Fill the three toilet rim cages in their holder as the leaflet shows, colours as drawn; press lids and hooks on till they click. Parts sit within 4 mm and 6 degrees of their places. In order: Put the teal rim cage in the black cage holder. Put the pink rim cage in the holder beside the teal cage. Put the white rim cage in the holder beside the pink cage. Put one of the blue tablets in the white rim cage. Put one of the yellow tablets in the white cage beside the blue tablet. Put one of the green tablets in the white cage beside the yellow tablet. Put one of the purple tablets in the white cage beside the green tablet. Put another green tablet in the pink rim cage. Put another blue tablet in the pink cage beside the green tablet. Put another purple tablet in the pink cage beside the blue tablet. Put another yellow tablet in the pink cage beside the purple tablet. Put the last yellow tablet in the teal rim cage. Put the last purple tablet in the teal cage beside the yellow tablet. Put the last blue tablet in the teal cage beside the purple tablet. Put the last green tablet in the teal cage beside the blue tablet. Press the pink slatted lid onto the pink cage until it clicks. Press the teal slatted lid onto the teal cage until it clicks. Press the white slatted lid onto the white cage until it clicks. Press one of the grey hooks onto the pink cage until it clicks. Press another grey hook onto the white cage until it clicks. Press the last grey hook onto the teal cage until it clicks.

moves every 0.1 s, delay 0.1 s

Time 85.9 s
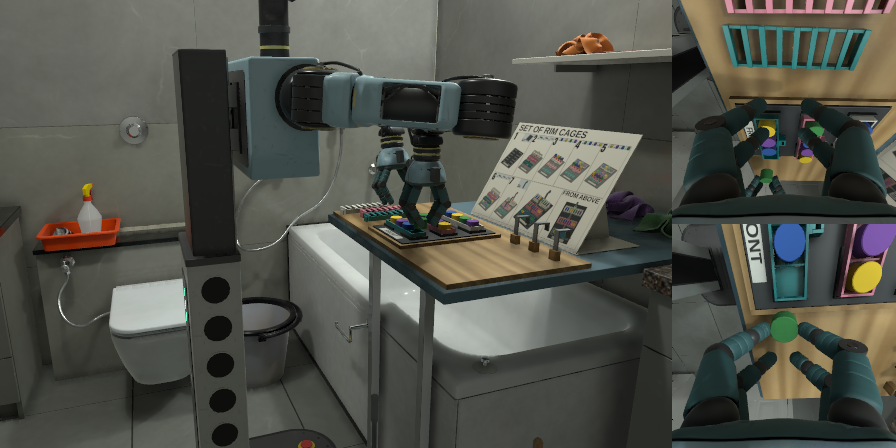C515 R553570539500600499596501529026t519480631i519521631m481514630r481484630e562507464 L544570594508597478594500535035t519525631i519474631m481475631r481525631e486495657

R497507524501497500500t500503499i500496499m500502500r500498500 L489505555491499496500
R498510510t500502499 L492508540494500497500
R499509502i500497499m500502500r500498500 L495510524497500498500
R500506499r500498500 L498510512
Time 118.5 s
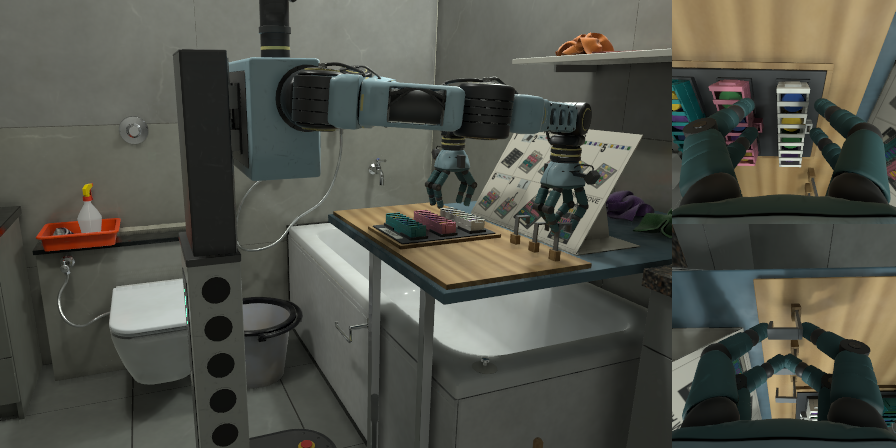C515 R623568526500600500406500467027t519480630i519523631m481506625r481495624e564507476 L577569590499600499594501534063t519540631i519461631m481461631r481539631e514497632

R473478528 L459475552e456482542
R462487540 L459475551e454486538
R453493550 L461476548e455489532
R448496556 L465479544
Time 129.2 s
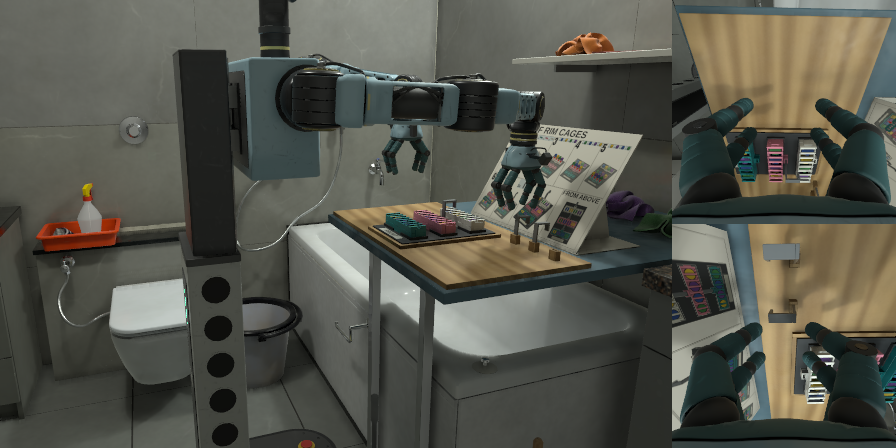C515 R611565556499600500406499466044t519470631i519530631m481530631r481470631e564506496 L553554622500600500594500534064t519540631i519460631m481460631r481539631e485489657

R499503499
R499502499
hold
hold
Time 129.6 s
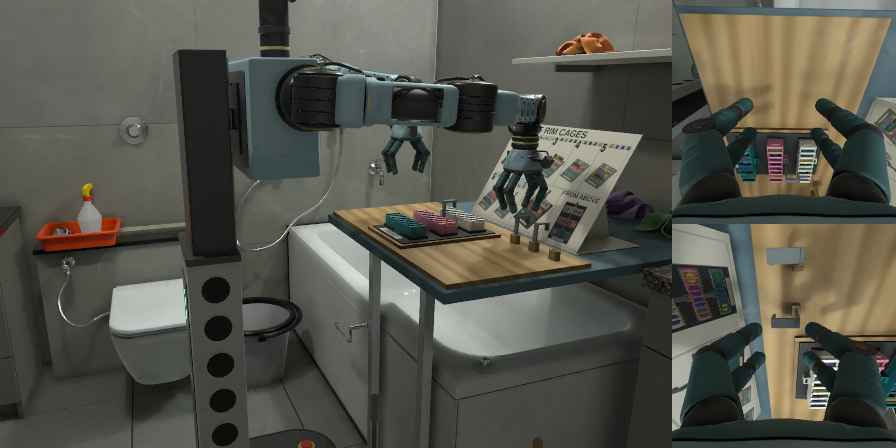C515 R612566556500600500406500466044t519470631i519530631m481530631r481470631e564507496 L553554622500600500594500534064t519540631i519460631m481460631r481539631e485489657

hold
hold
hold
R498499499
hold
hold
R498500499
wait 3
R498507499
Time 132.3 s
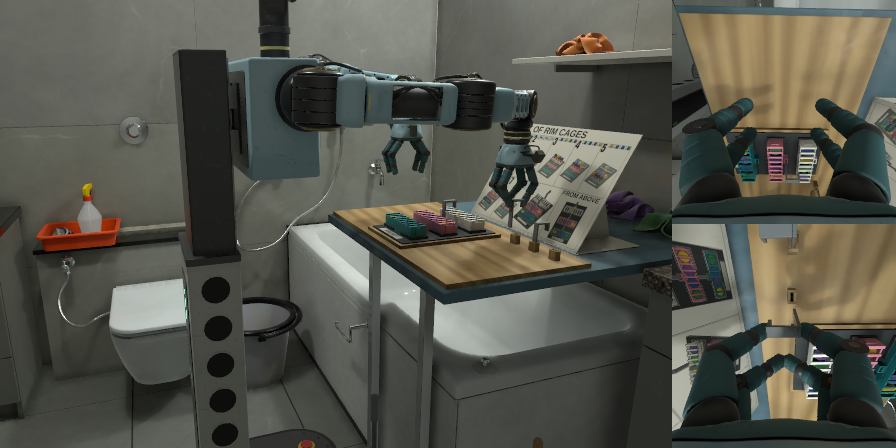C515 R608563562500600500406500466025t519481630i519521630m481505625r481495625e563506498 L553554621500600500594500534064t519540631i519460631m481460631r481539631e485489657

R467488550t500524490i500461479r500519488
R468488549i500461479m500481489
R470490545i500462479m500482489r500518489
R477495535
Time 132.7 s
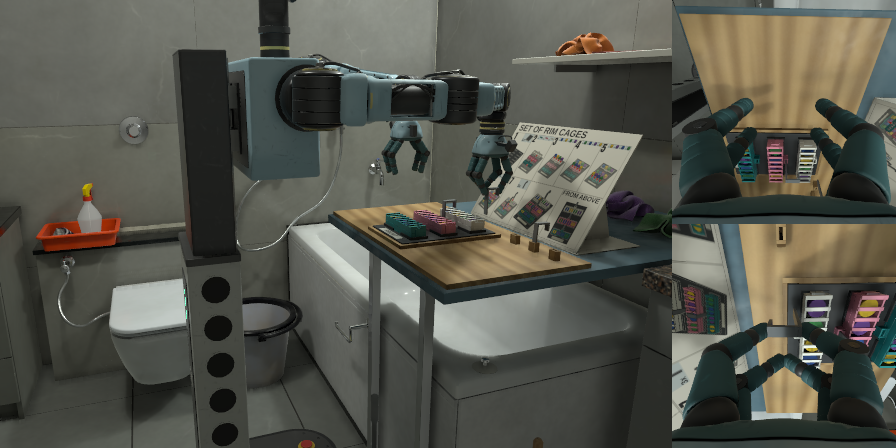C515 R597559579500600499406499466026t519480630i519522631m481505625r481495625e559504511 L553554622500600500594500534064t519540631i519460631m481460631r481539631e485489657

R483501524
R491506512t500524490i500462480m500483490r500517490
R496509504
R498507499
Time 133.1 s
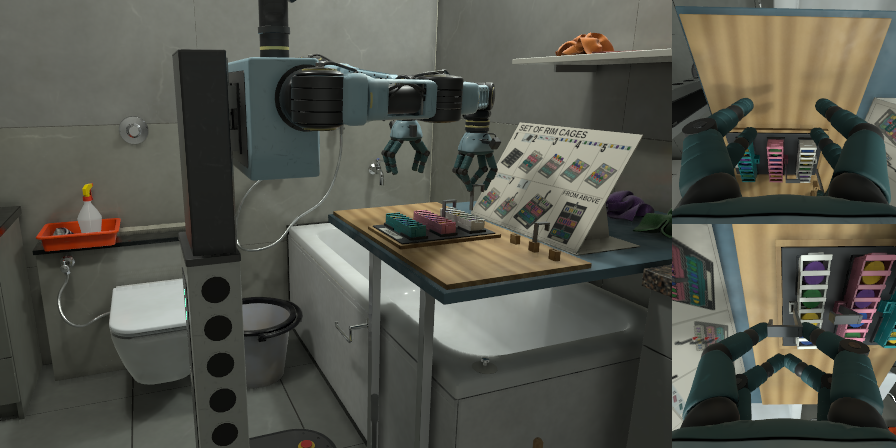C515 R592560588500600500406499466027t519479630i519523631m481505625r481495626e554504521 L553554622500600500594500534064t519540631i519460631m481460631r481539631e485489657

R499505498500499500500t499523490i500463480m500484490r500516490
Rt499523491i500463481
hold
hold
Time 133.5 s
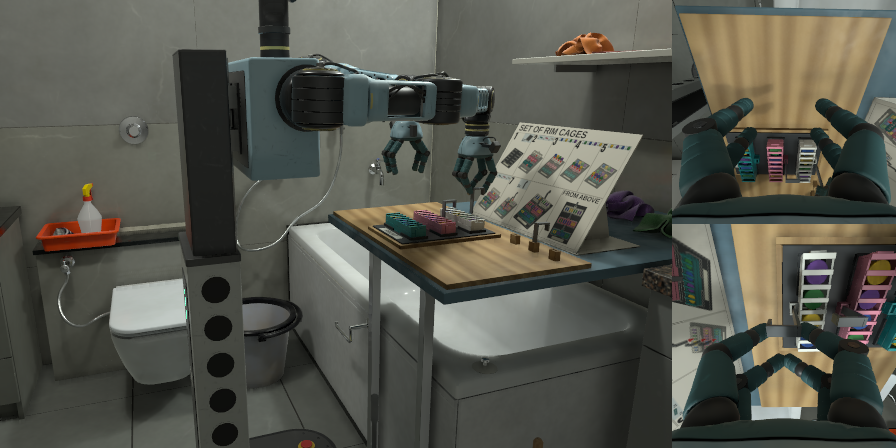C515 R592562588500600499406499465024t518481630i519521631m481505625r481495626e554505522 L553554622500600500594500534064t519540631i519460631m481460631r481539631e485489657

Rt501521491i500466482m500485491r500515491
Rt501520492i500467483m500486492r500514492
Rt500519493i500468484m500487493r500513493
hold
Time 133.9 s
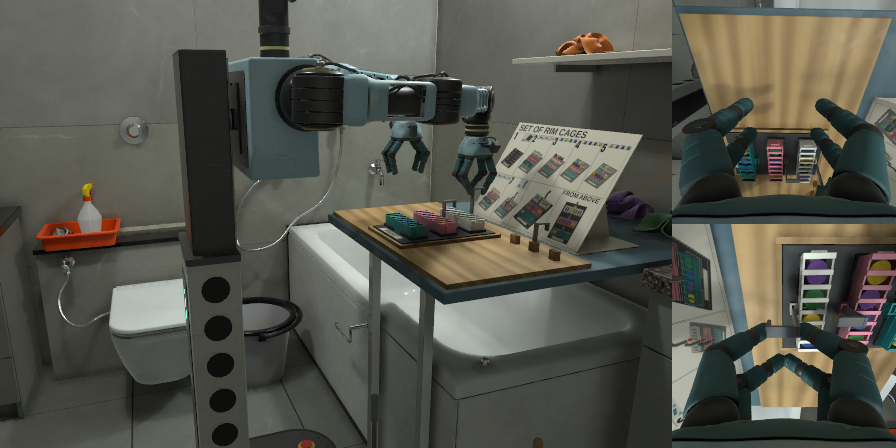C515 R592562588500600499406499465024t519481630i519521631m481505625r481495626e554505522 L553554622500600500594500534064t519540631i519460631m481460631r481539631e485489657

hold
Rt500519493i500469485m500488493r500512493
R498499497
hold
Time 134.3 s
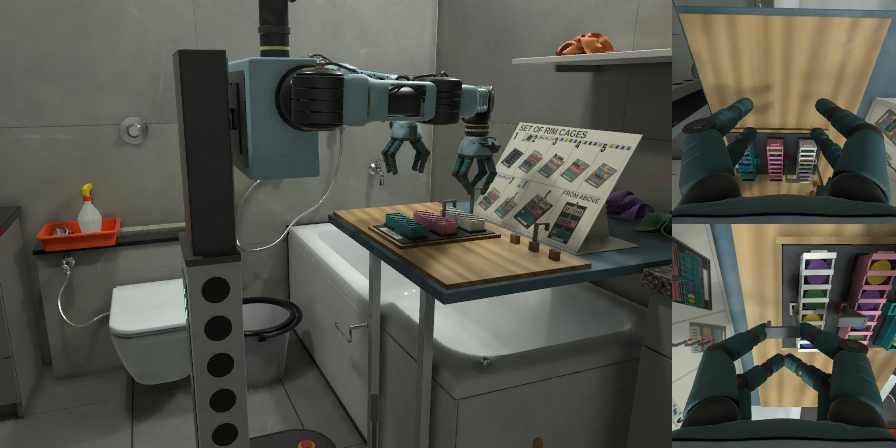C515 R592562588500600499406499465024t518481630i519521631m481506626r481495626e554505522 L553554622500600500594500534064t519540631i519460631m481460631r481539631e485489657

hold
Rt500518494i500470486m500489494r500511494
hold
hold
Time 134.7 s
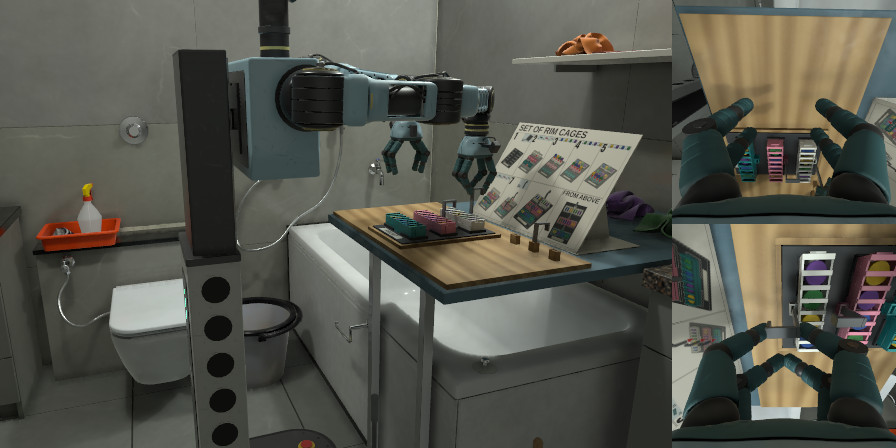C515 R592562588500600499406499465024t518480630i519521631m481506626r481495626e554505521 L553554622500600500594500534064t519540631i519460631m481460631r481539631e485489657

R500502497502502500500t500517494i500471487m500490495r500510495
R500504496503504501500i500472487m500491495r500509495
R500508496t500516494i500473488m500492496r500508496
R499510497
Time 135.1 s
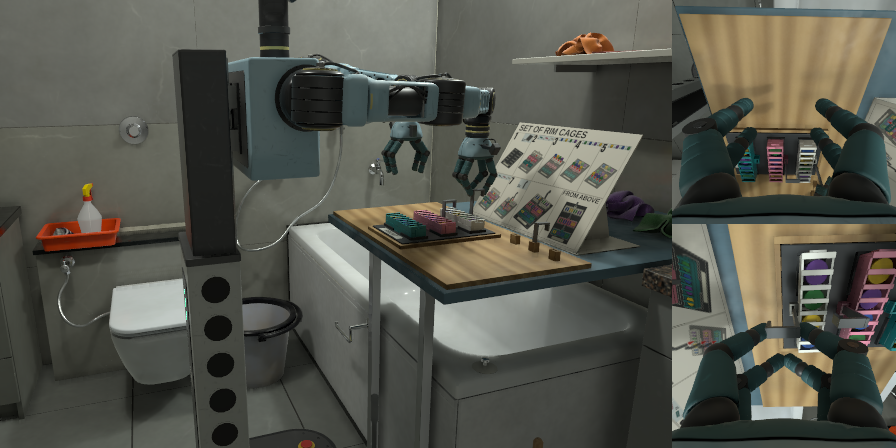C515 R592563587499600501405500468024t518480631i519521631m481506626r481494626e555505520 L553554622500600500594500534064t519540631i519460631m481460631r481539631e485489657

R499509498t500515494i500474488
R499506498m500493496r500507496
R499503499
hold
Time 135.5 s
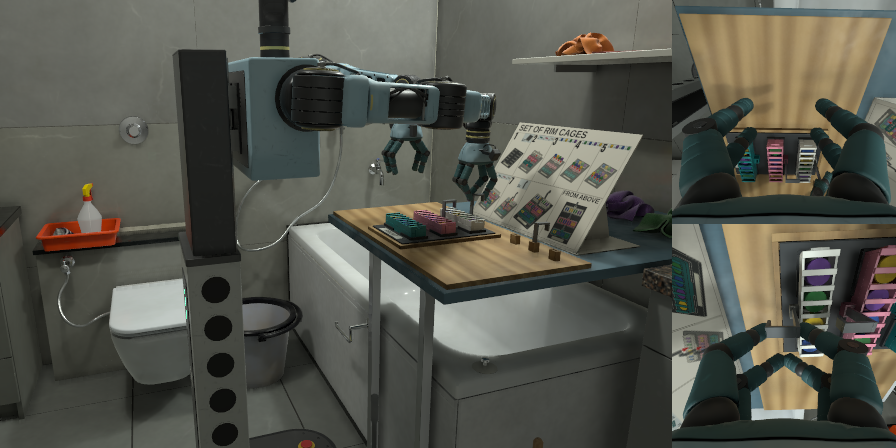C515 R593566587499600502405499469024t518480631i519521631m481506626r481494626e555507519 L553554622500600500594500534064t519540631i519460631m481460631r481539631e485489657

R499500498t500517494i500472487m500490495r500509495
Ri500471487r500510495
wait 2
R498503498
R498506498
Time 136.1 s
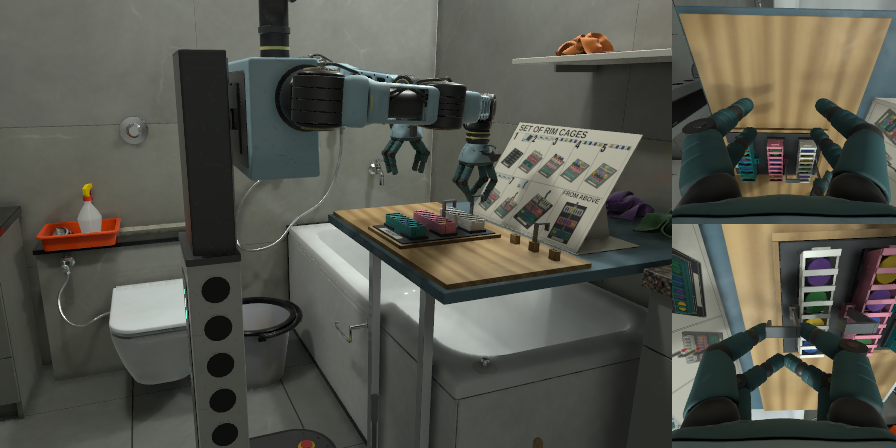C515 R593566587499600502405499469026t518479631i519521631m481506626r481494626e555507519 L553554622500600500594500534064t519540631i519460631m481460631r481539631e485489657

R498508498
R498508498i499473487m500491495r500509495
R497506497
R497506497t500517494i499474488m500492496r500508496
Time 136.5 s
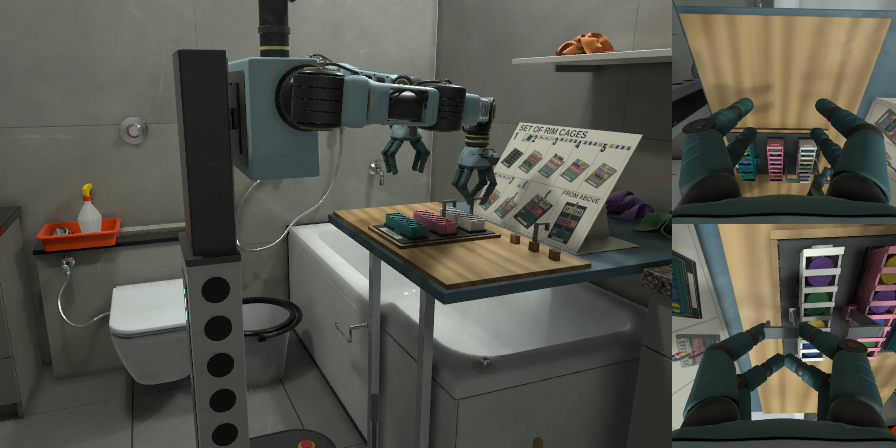C515 R592568587499600502405499469024t518480631i519520630m481506626r481494626e555508519 L553554622500600500594500534064t519540631i519460631m481460631r481539631e485489657

R498506498
Rt501520493i499474488m500489494r500511494
Rt501521492i499473487m500487493r500513493
Rt500522492i499472487
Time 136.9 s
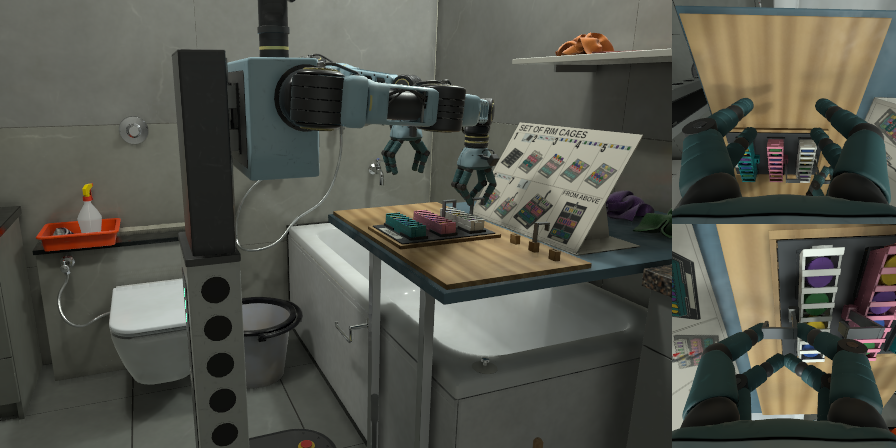C515 R592569587499600502405500468024t518478631i519518629m481506626r481494626e555508519 L553554622500600500594500534064t519540631i519460631m481460631r481539631e485489657

Rt500523491m500486492r500514492
Ri499472486
R498505498i499471486
R498506498
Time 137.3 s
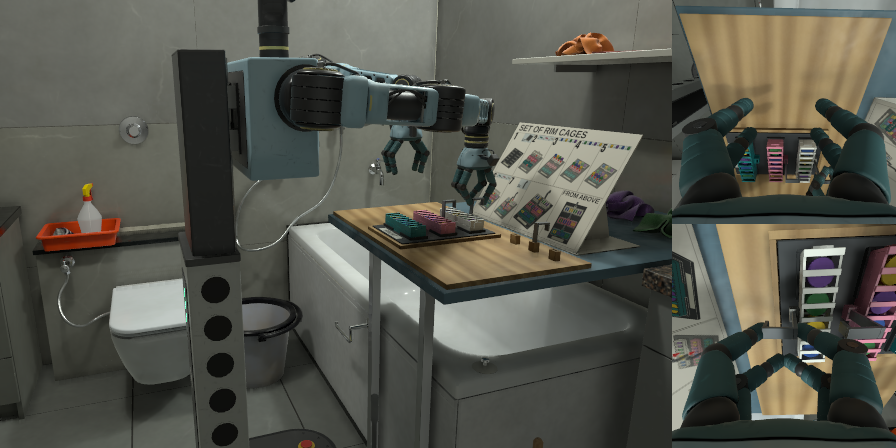C515 R592569587499600502405500468025t519478631i519518629m481505626r481495626e555508519 L553554622500600500594500534064t519540631i519460631m481460631r481539631e485489657

Rt500524490i499470485m500485491r500515491
R498507498
Rt500527489i500468484m500483490r500517490
Rt500528488i500466482m500482488r500518488
Rt500530487i500465480m500480487r500520487
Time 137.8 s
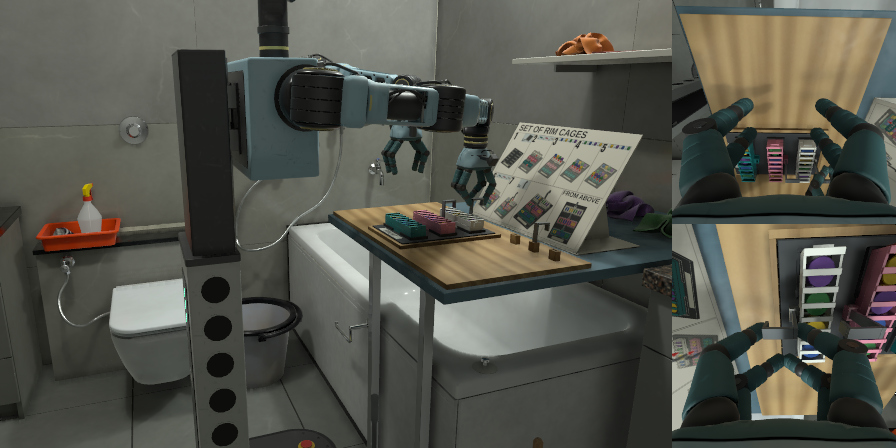C515 R592569587500600502405500468026t519477631i519518629m481505626r481495626e555509519 L552554622500600500594500534064t519540631i519460631m481460631r481539631e485489657

Ri500464480
Rt500531486r500521486
Ri500464479m500479486
Rt500524491i500471486m500484490r500516490
R500504498t500509498i500490497m500494497r500506497
R502501498t500499500i500501500m500501500r500499500
Rt500497500i500503500m500503500r500497500
Rt500495500i500504500m500505500r500495500
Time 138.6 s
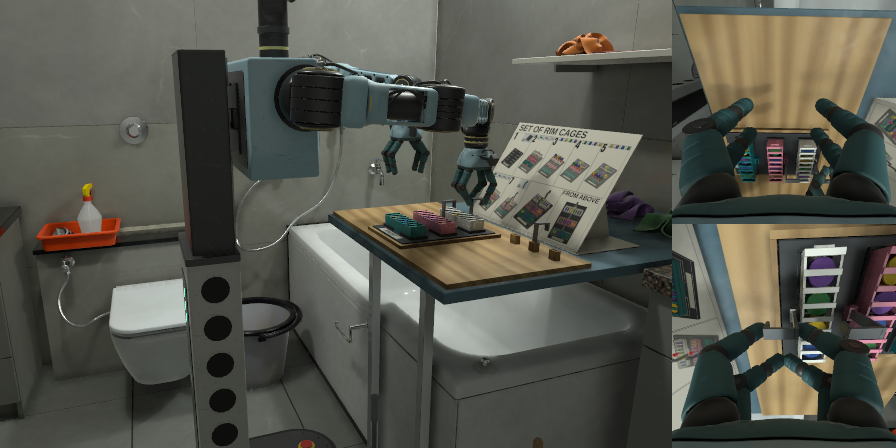C515 R592569587499600501405500468030t519474631i519521630m481507626r481493626e555509519 L552554622500600500594500534064t519540631i519460631m481460631r481539631e485489657

R500500498t500492500i500509501m500516503r500483503
R499498499t500495500i500510501m500518504r500482504
R499493499t500499500i500509501m500517504r500483504
R499488498t500502500i500503500
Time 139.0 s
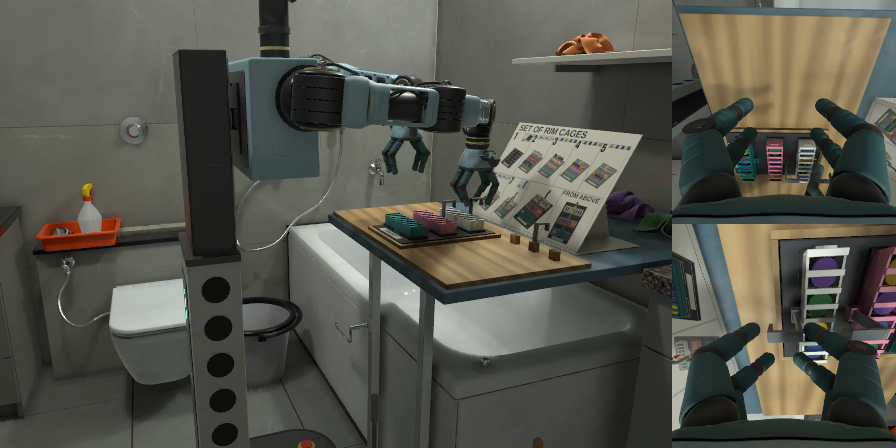C515 R593569587499600502405499469046t519468631i519529630m481521629r481479629e555509519 L553554622500600500594500534064t519540631i519460631m481460631r481539631e485489657

R503481491i500499500m500506501r500494501
R507477482
R515482468m500502501
R522491455499499500500
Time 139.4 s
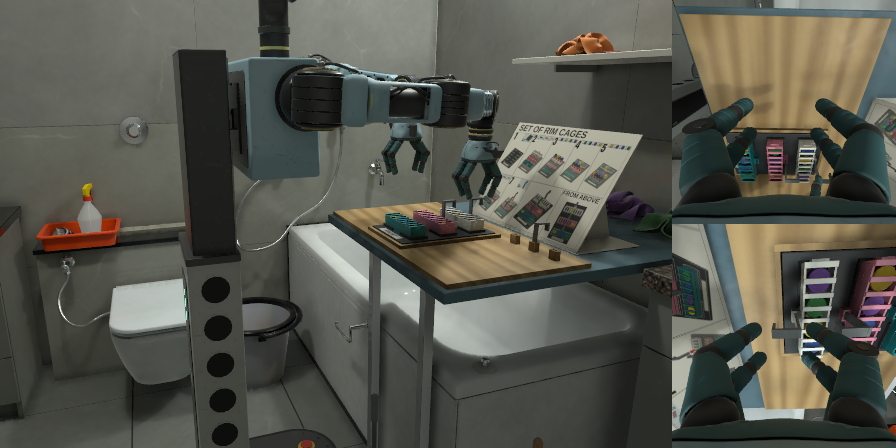C515 R594564585499600502405500469045t519469631i519531631m481528630r481471631e557506517 L553554622500600500594500534064t519540631i519460631m481460631r481539631e485489657

R528498445
R530502440499499500500
R531503437
R531503437499499500500
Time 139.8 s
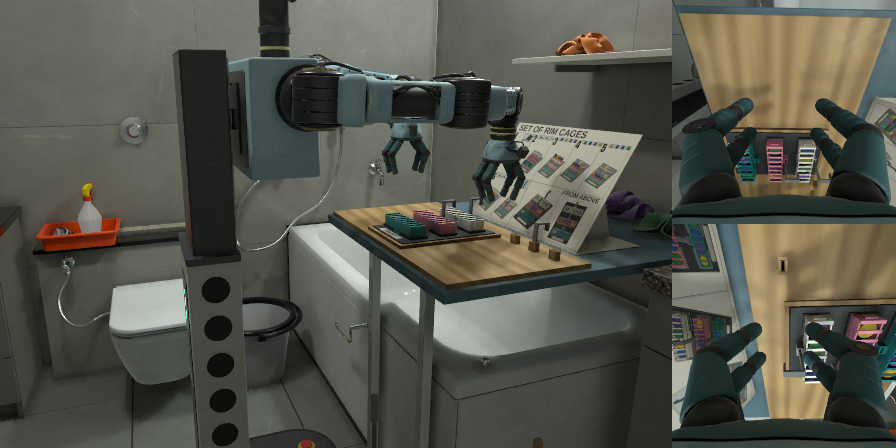C515 R604562566499600501405500468044t519469631i519530631m481530631r481471631e562505502 L553554622500600500594500534064t519540631i519460631m481460631r481539631e485489657

R530502440
R527502447499499499500
R521504459
R514506471
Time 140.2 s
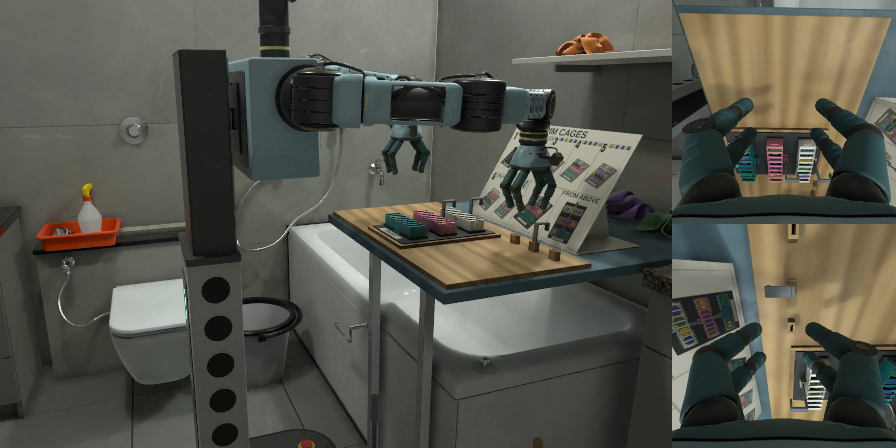C515 R613563548499600501406500467044t519469631i519530631m481530631r481471631e565506488 L553554621500600500594500534064t519540631i519460631m481460631r481539631e485489657

R507507483499500500500
R502506492
R500505498
R499503499
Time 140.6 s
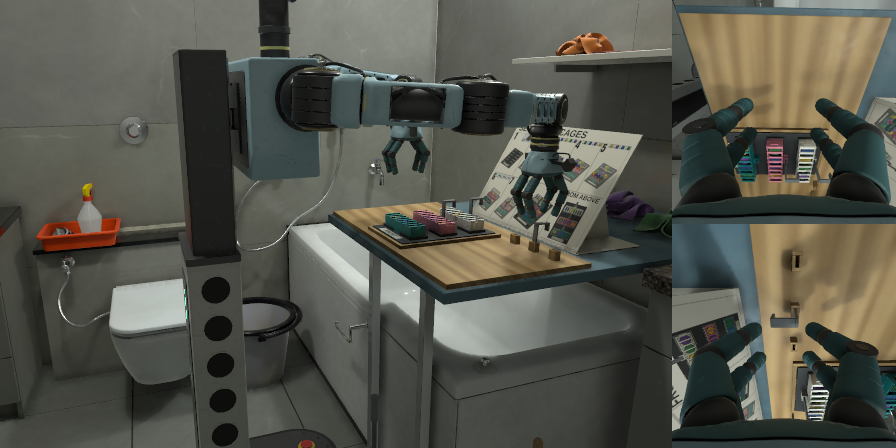C515 R617566540500600500406500466044t519469631i519530631m481530631r481471631e565506484 L553554622500600500594500534064t519540631i519460631m481460631r481539631e485489657

hold
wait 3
R499500500
R499500501
hold
